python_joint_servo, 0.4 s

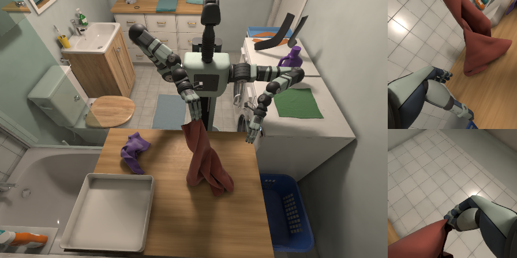R joints 167 26 45 119 25 22 -18, 528 -39 1270, 67 26 -69, 64 26 72, 0, tips 7 38 102, 18 39 104, 2 47 108, -11 38 103. L joints 151 86 42 144 51 18 -58, 421 241 994, 26 -10 -96, -90 34 -28, 81, tips 13 10 103, 18 -89 104, 3 -89 105, -11 -90 102. Torso joints 704. Base. Camera 983 -41 1821, -58 -2 -81, -4 100 0
right.servo_j([2.907, 0.454, 0.789, 2.069, 0.436, 0.385, -0.312])
right.gripper.move(0.000)
right.move_thumb(0.007, 0.038, 0.102)
right.move_index(0.018, 0.039, 0.104)
right.move_middle(0.002, 0.047, 0.108)
right.move_ring(-0.011, 0.038, 0.103)
left.servo_j([2.641, 1.508, 0.739, 2.508, 0.892, 0.313, -1.013])
left.gripper.move(0.081)
left.move_thumb(0.013, 0.010, 0.103)
left.move_index(0.018, -0.089, 0.104)
left.move_middle(0.003, -0.089, 0.105)
left.move_ring(-0.011, -0.090, 0.102)
torso.move(0.704)
base.move(0.000, 0.000, 0.000)

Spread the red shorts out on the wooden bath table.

right.servo_j([2.847, 0.503, 0.899, 2.039, 0.482, 0.443, -0.373])
right.move_thumb(0.019, 0.075, 0.076)
right.move_index(0.015, 0.017, 0.090)
right.move_middle(0.005, 0.028, 0.096)
left.servo_j([2.629, 1.598, 0.726, 2.518, 0.882, 0.312, -1.124])
torso.move(0.705)
